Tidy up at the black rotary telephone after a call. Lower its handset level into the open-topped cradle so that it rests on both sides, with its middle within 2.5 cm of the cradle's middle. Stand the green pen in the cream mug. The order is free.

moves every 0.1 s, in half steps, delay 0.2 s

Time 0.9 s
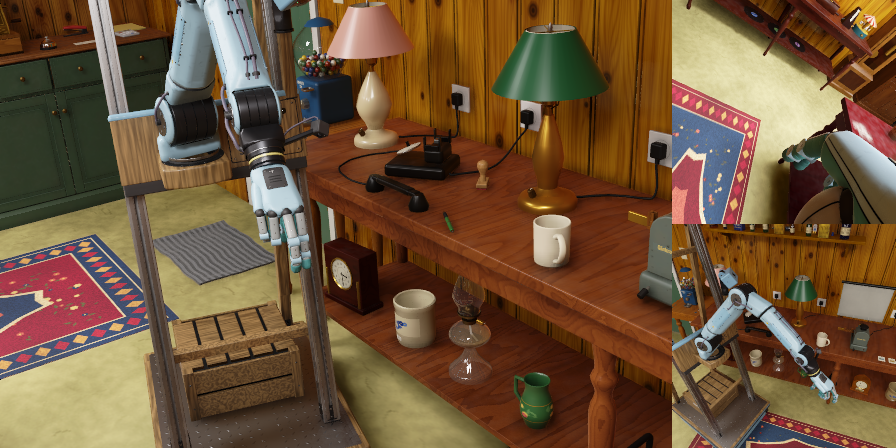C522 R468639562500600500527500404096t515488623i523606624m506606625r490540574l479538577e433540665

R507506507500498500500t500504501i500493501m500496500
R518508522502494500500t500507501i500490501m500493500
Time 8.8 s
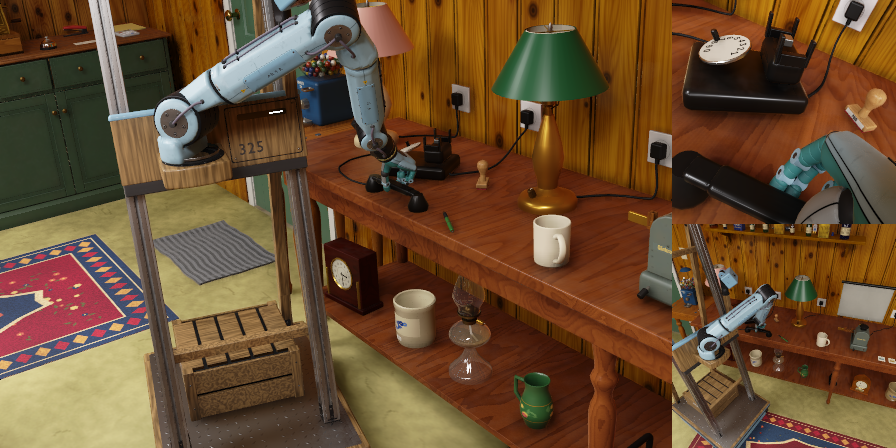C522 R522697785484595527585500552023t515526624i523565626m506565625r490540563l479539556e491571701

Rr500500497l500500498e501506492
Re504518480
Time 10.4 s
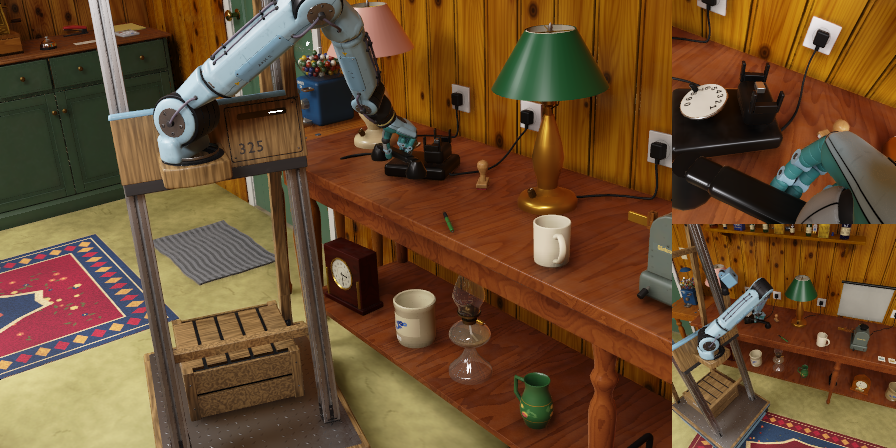C522 R526672789487595529592500540023t515526624i522565626m504565625r489543556l478542551e480556700

R540476550500548500500e495484595
R542486550500548500500e504498592
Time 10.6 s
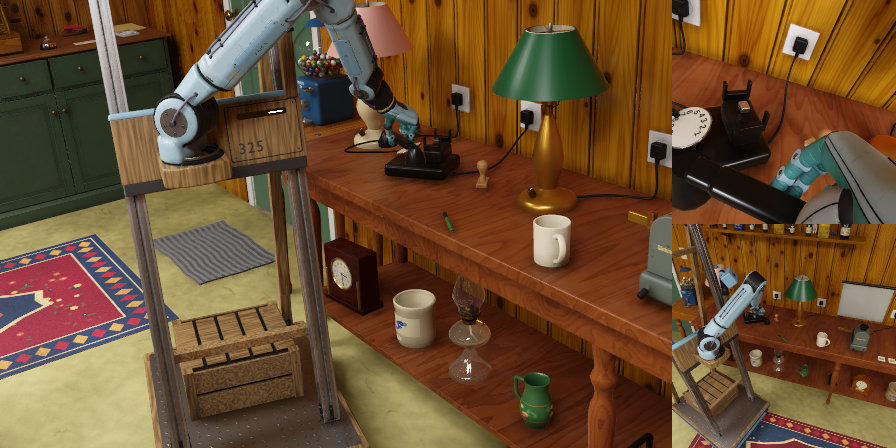C522 R529666793491595530596500527023t514526624i522565626m504565625r489543556l478542551e477549709

R547490557500548498500
R551492564500548498500e521522587
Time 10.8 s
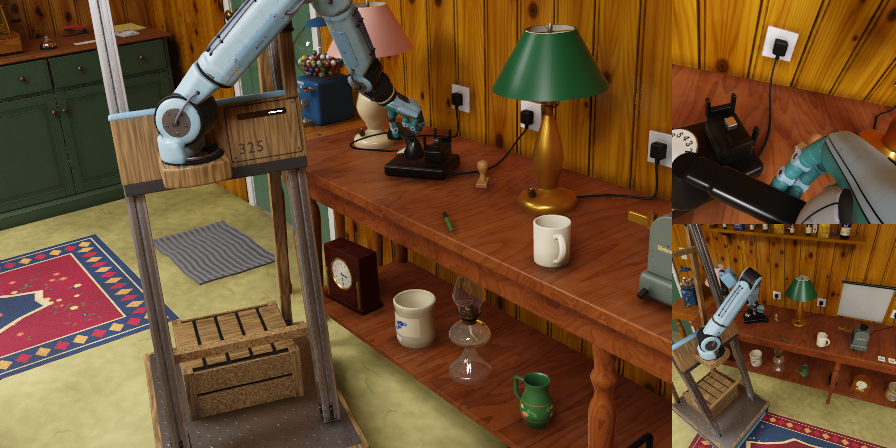C522 R534663799497595532600501509023t514526624i522565626m504565625r489543556l478542551e476547720

R559492576500546500500e544552571
R568496585498546500500e565582556
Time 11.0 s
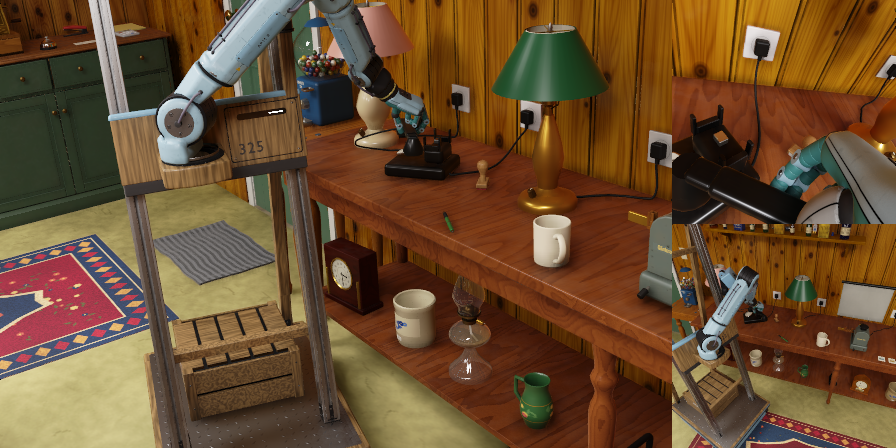C522 R537662803500595532600500498023t514526624i522565626m504565625r489543556l478542551e476547724

R573502590500542500500e570598561
R573514592500540500500e558598582
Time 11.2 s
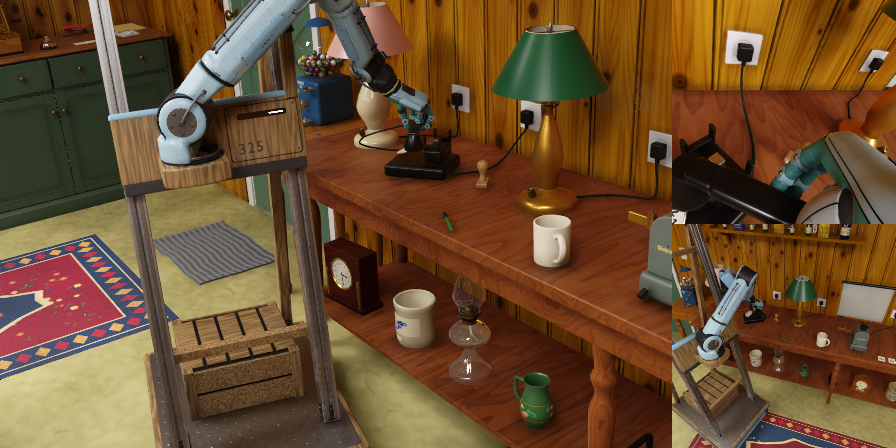C522 R542661809505595532599500484023t514526624i522565626m504565625r489543556l478542551e479551730

R563530580500532500500
R549548564500526500500
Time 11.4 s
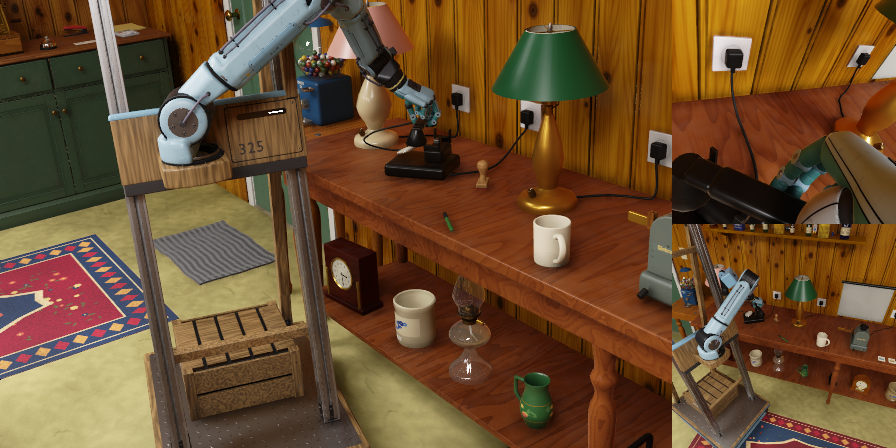C522 R548661817509595530596500471023t514526624i522565626m504565625r489543556l478542551e485559734

R532554538500516498500
R517546519500510498500
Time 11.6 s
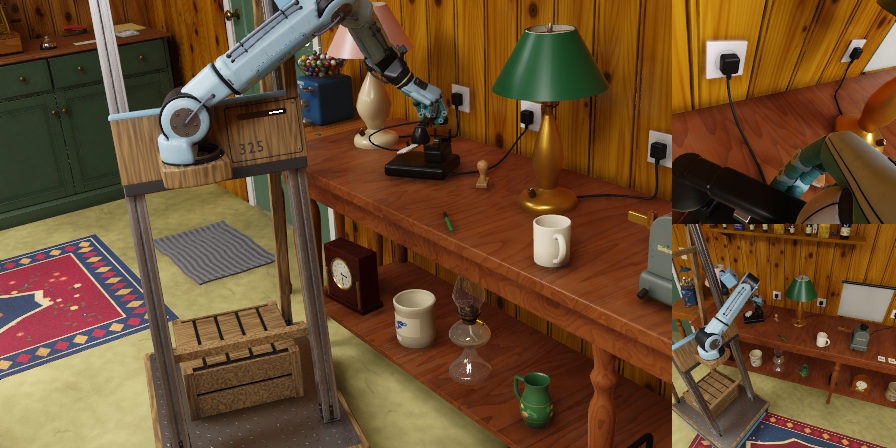C522 R554663825512595529592501461023t514526624i522565626m504565625r489543556l478542551e490567742

R507528507
hold
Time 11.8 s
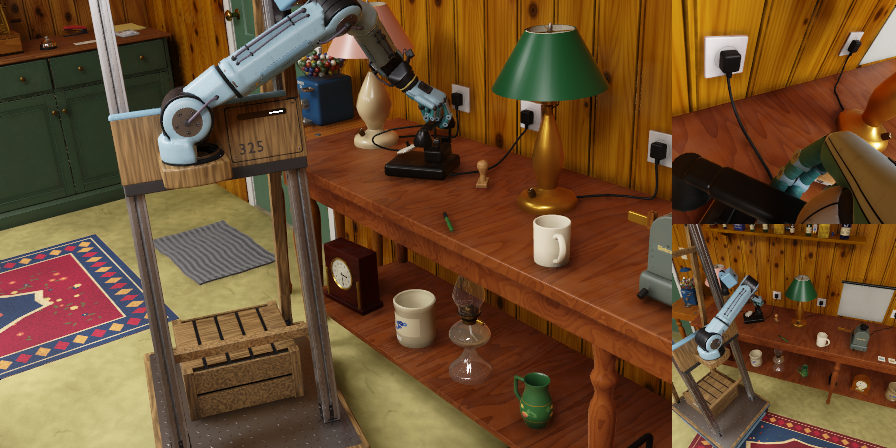C522 R558668830513595528590501456023t514526624i522565626m504565625r489543556l478542551e492573748

hold
hold
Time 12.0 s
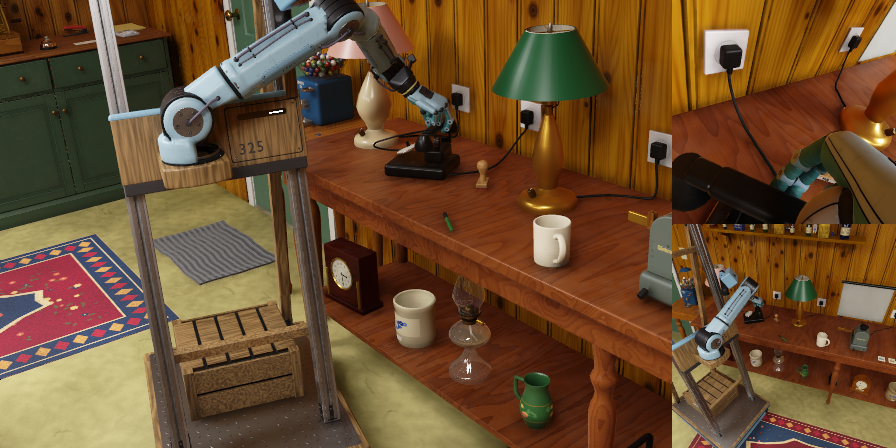C522 R559672831514595528589500454023t514526624i522565626m504565625r489543556l478542551e493576750

hold
hold
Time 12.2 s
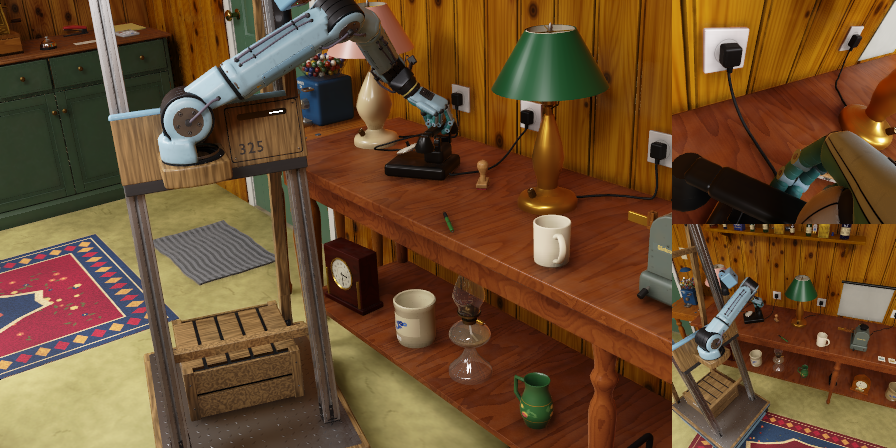C522 R559672831514595528589500454023t514526624i522565626m504565625r489543556l478542551e493576750

hold
R498498498
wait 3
R496502497t504538483i498477491
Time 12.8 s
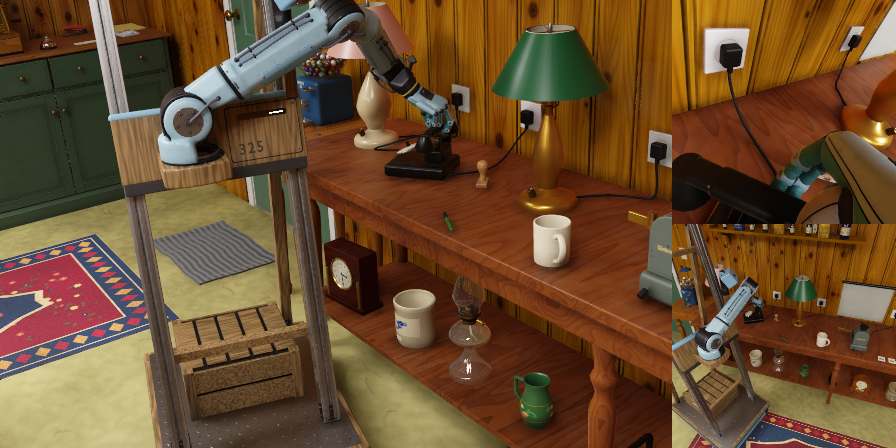C522 R559672831514595528589500454023t514526624i522565626m504565625r489543556l478542551e493576750

R496506497
R496510497
R498512498
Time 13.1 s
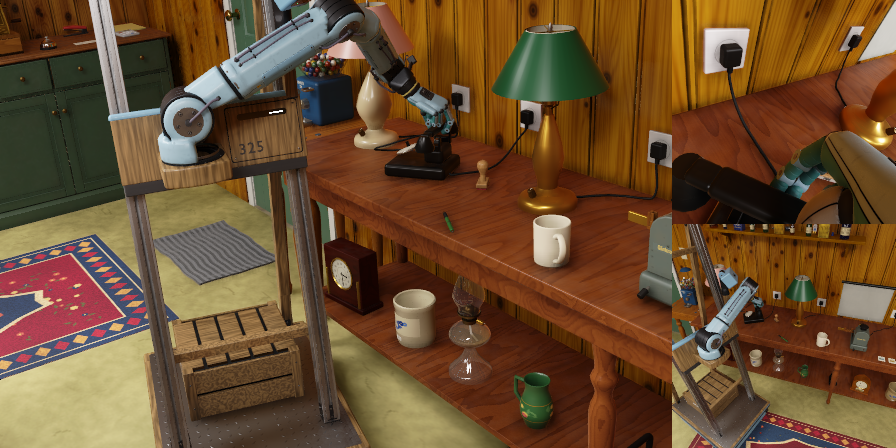C522 R559672831514595528589500454023t514526624i522564626m504565625r489543556l478542551e493576750

R498512498
R498514500
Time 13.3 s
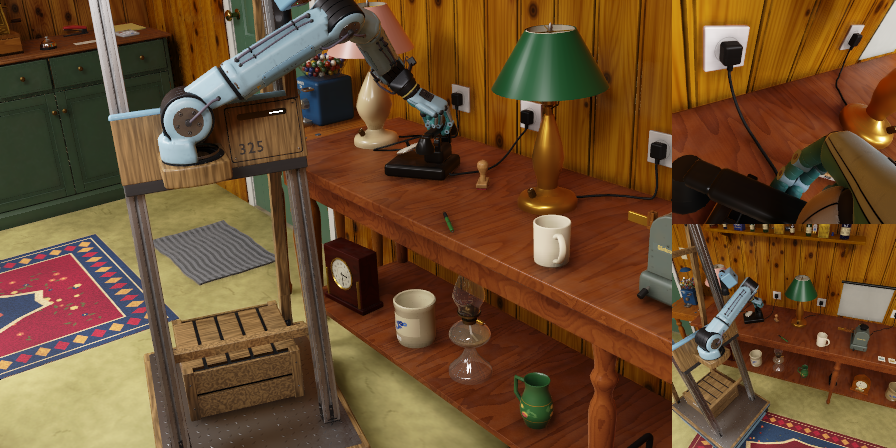C522 R559673831514595528589500454023t513526624i522564626m504565625r489543556l478542551e493577750

R496514499
R498514498
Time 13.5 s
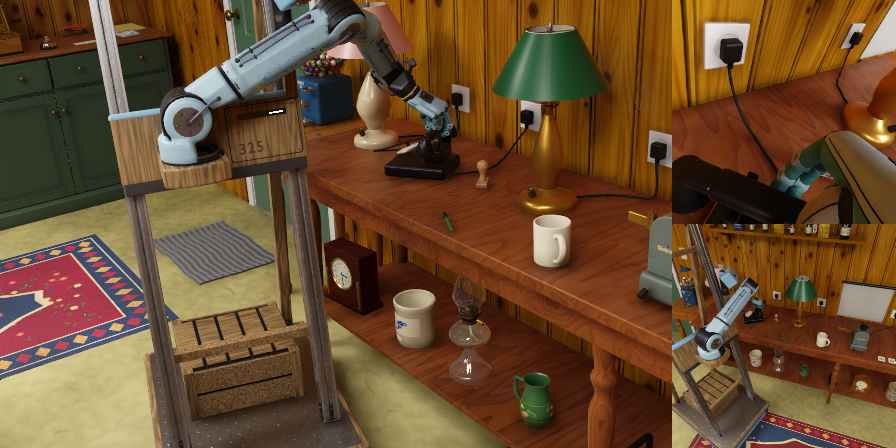C522 R559675831514595528589500454023t513526624i522564626m504565625r489543556l478542551e493578751

R498512498
R499512496
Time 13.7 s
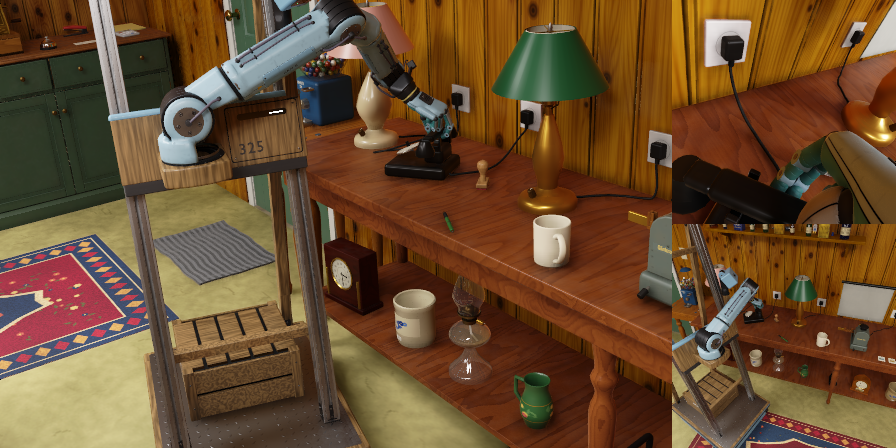C522 R559676831514595528589500454023t513526624i522564626m504565625r489543556l478542551e494578751

R498514498
R499514496
